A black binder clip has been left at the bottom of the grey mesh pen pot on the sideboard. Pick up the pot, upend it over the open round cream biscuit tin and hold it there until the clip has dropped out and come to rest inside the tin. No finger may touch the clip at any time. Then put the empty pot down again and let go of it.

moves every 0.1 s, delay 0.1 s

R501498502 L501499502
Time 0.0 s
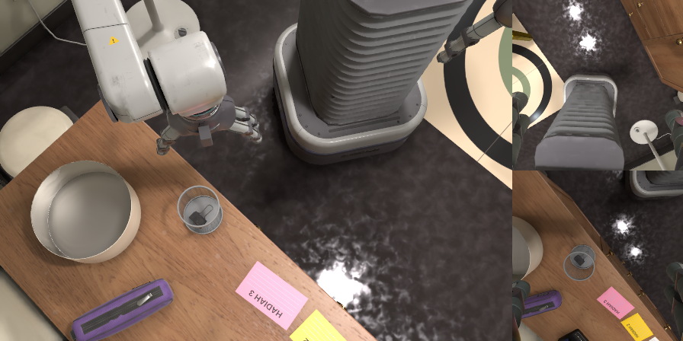C574 R484695321500600500598500520126t500425646i512574647m488574647e441647404 L590673349500600500402500480126t500575645i512426647m488426647e677627384

R499501503503498497500t500505500i500495500m500495500
R495505504507496493500
R491512505514497489500
R488518507520500486500t500509503i500494502m500494502
R486522507524506485500t500501500i500500499m500500499
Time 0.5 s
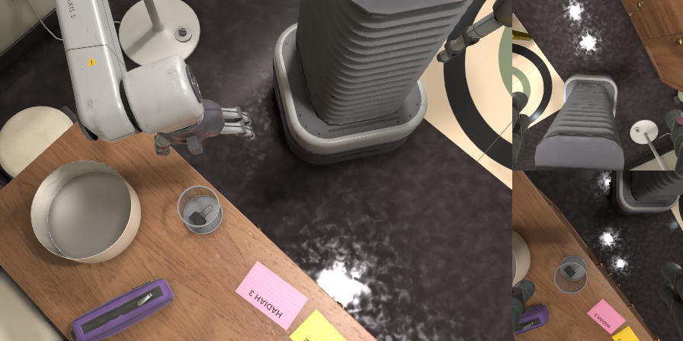C574 R482699322512598515596485522121t500430646i512568647m488568647e441648402 L590673349500600500402500480126t500575645i512426647m488426647e676627384

R485524508526515486500t500506501i500494501m500494501
R486522508524522489500t500512502i500490502m500490502
R488520508521527491500t500497498i500502499m500502499
R489519508518531492500t500493498 L501498502
R489518508516532493500
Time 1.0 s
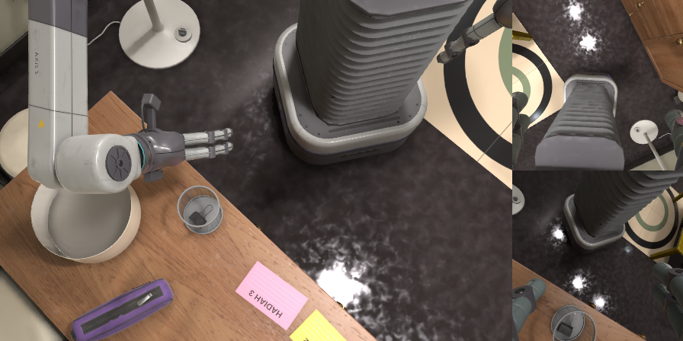C574 R475711326544579542590462478109t500437647i512563648m488563648e444648395 L590673349500600500402500480126t500575645i512426647m488426647e677627384

R490515507513531493500i500504499m500504499
R492512506510527494500
R496509506507522495500e492564523
R498508506506520496500e498567521
R497510507507522495500
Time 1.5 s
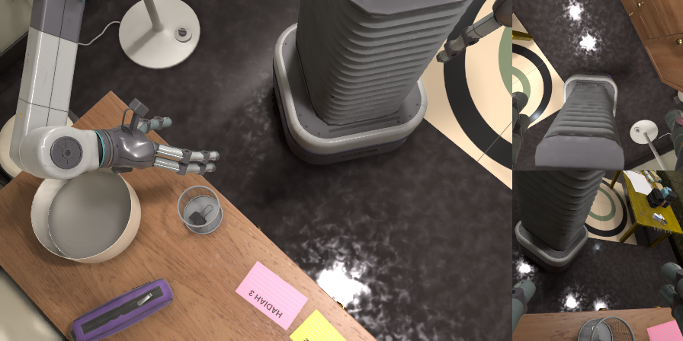C574 R471718328571565528562462431121t500430645i512568646m488568646e438672405 L590673349500600500402500480126t500575645i512426647m488426647e677627384

R496511507508527494500
R495512507508531492500
R495513507507533491500
R495514506507534491500
R496513505506535490500
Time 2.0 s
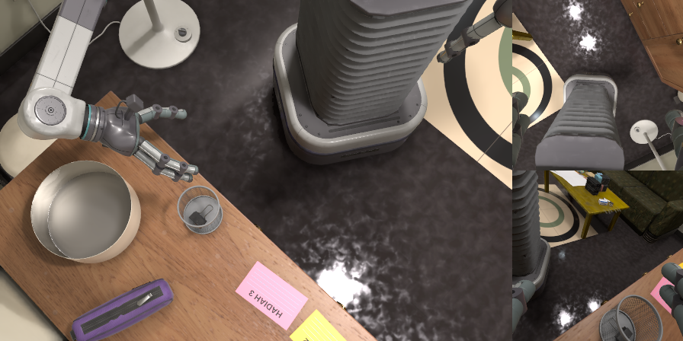C574 R469725330585553494513468406121t500430645i512568646m488568646e442700422 L590673349500600500402500480126t500575645i512426647m488426647e677627384

R497514504505535489500
R497514504505535489500
R498513504504532490500
R499512503503530490500e514500546
R499512502502528490500e501477546
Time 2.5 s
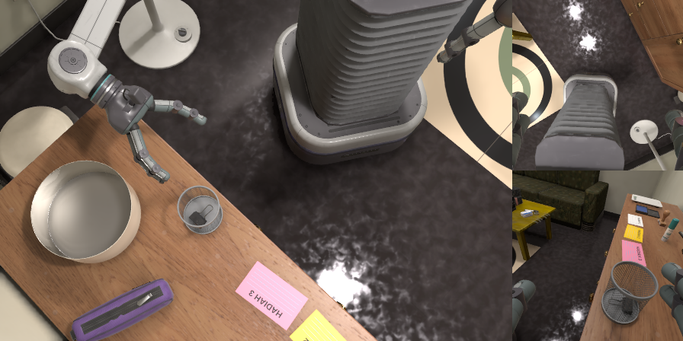C574 R467733330575540447450480416121t500430645i512568646m488568646e454717447 L590673349500600500402500480126t500575645i512426647m488426647e677627384

R499515502501530489500e501473544
R499517501501531489500e509484539
R500517500501529489500e514495530
R501514499500524491500e516505520
R501511499500516494500e513509510
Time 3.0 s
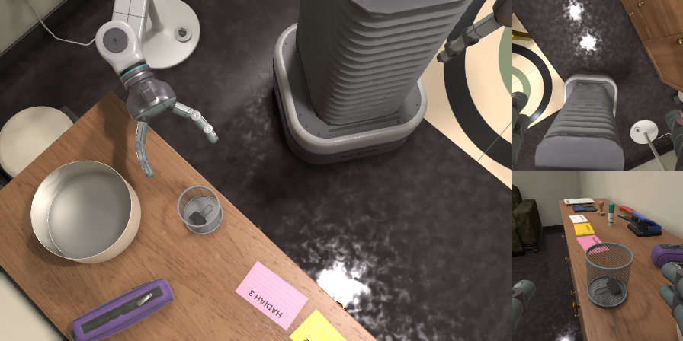C574 R466742329545530416412496452121t500430645i512568646m488568646e458708469 L590673349500600500402500480126t500575645i512426647m488426647e676627384

R501507499500509497500e509508505
R501503500499504499500e505505501
R501500501
R501498501500501500500
hold
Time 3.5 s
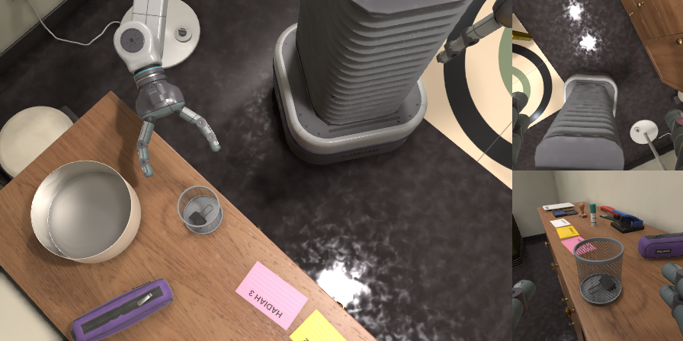C574 R465745329536527411407500463121t500430645i512568646m488568646e462711472 L590673349500600500402500480126t500575645i512426647m488426647e676627384

hold
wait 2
R501497502
R501496502
hold
hold
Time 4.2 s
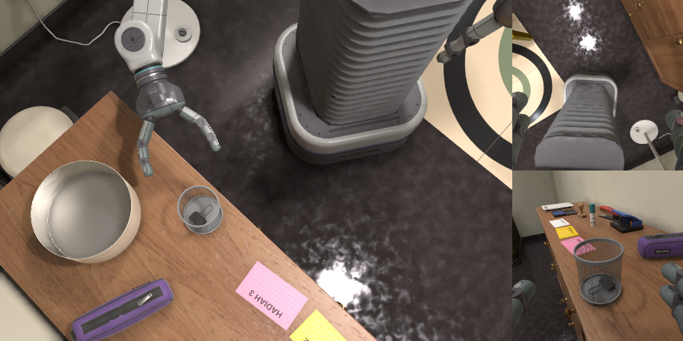C574 R466744329535528411407500464121t500430645i512568646m488568646e462710472 L590673349500600500402500480126t500575645i512426647m488426647e676627384

hold
R503507493t500507500i500494500m500494500e494502490
R506517484t500512500i500488500m500488500e490504481
R509523477t500512500i500488500m500488500e489508474
R511525472t500502501i500498501m500498501e489510469
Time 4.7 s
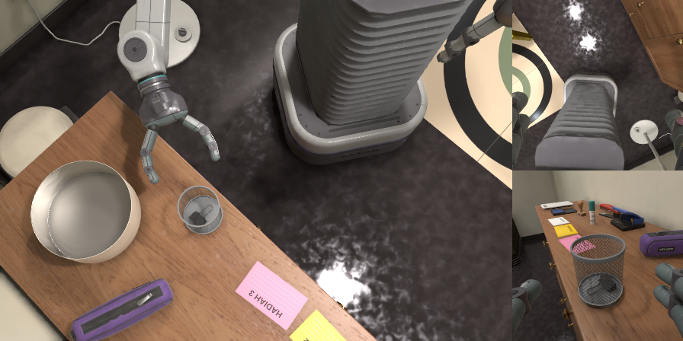C574 R467749324535528411407500463104t500439646i512560647m488560647e460711469 L590673349500600500402500480126t500575645i512426647m488426647e676628384

R512524470500500500500t500513502i500490502m500490502e490511466
R513519469t500497500i500497500m500497500e492510466
R512514471t500499499i500498499m500498499e494509468
R511510475t500498499i500503499m500503499
R508505483t500514500i500490500m500490500
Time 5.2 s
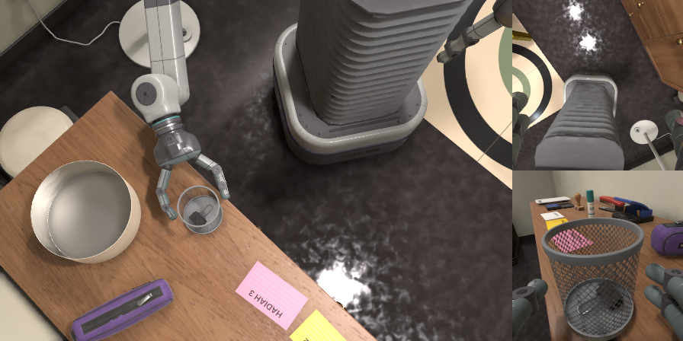C574 R473760308536527411407500463096t500442646i512554647m488554647e456716452 L590673349500600500402500480126t500575645i512426647m488426647e676627384

R506501489t500501500i500500499m500500499
R503499496t500499499i500501500m500501500
Rt500494499
hold
hold
R501498500t500505500i500498500m500498500
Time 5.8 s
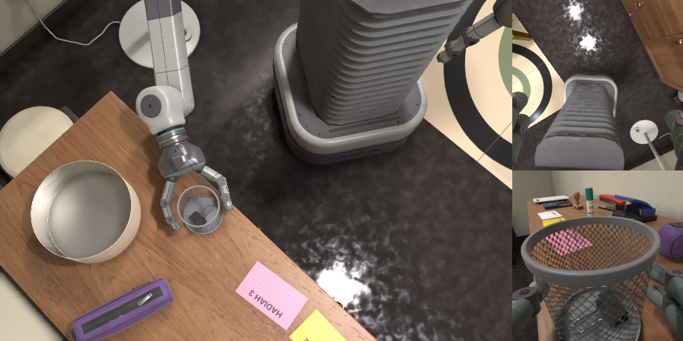C574 R474762304535528411407500463093t500444646i512554647m488554647e455718447 L590673349500600500402500480126t500575645i512426647m488426647e676627384

Rt500507500i500496500m500496500
hold
R501499501t500503500i500496500m500496500
Ri500496500m500496500
R501498501i500496500m500496500
Rt500501500i500496500m500496500
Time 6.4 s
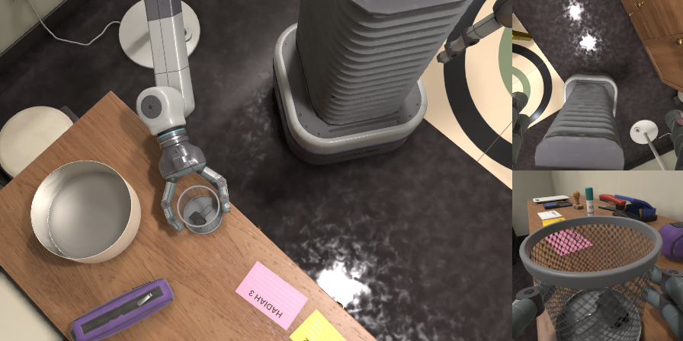C574 R475762303535528411407500463082t500450646i512549647m488549647e455718447 L590673349500600500402500480126t500575645i512426647m488426647e676627384

Rt500503500i500496500m500496500
Ri500496500m500496500
Rt500503500i500496500m500496500
Rt500503500i500495500m500495500
Rt500498500i500495500m500500499
Rt500498500i500495500m500501500
R501497501t500507500m500495500
R501490501t500517499i500491499m500489500
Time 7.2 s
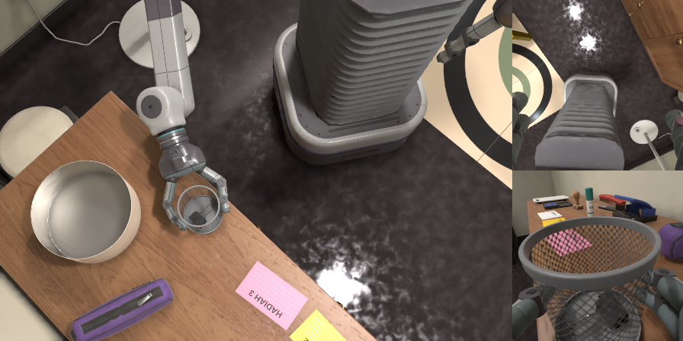C574 R475762303535528411407500463075t500451646i512541647m488544647e455718447 L590673349500600500402500480126t500575645i512426647m488426647e676627384

R501481501t500524497i500486498m500484498e489486500
R500467501t500521497i500485498
R499457501499501500500t500520497i500481497m500480497
R494449501498502500500
R486449500497504500500
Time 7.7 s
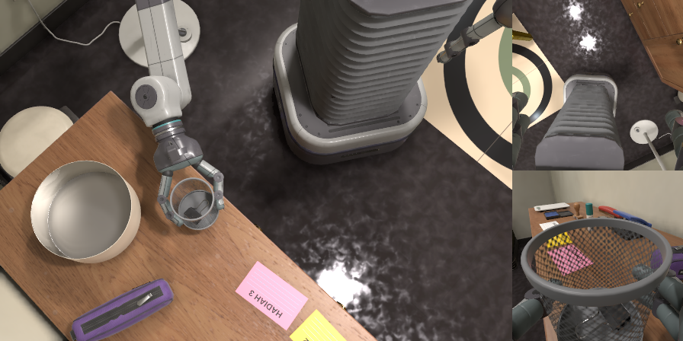C574 R474748303534527410407500464067t500458645i512541647m488542647e450710448 L590673349500600500402500480126t500575645i512426647m488426647e676627384

R473454499495504503500
R462463498494504507500
R453473498492504511500
R450483498491504514500
R451492498491503516500
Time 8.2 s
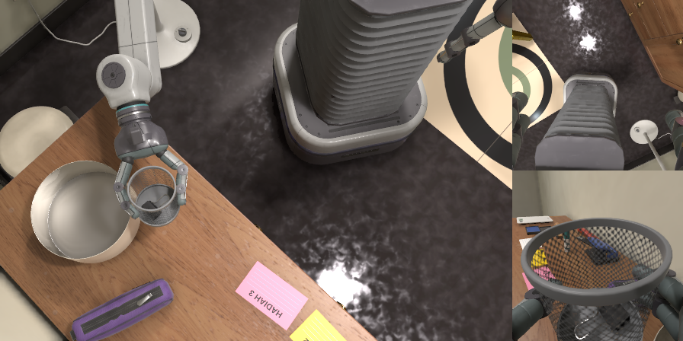C574 R455729302525521406405485471067t500458645i512541647m488542647e446701451 L590673349500600500402500480126t500575645i512426647m488426647e676627384

R455496498492503517500
R456499498492503518500
R458500498493503518500
R460500498494502518500
R459500498495501518500
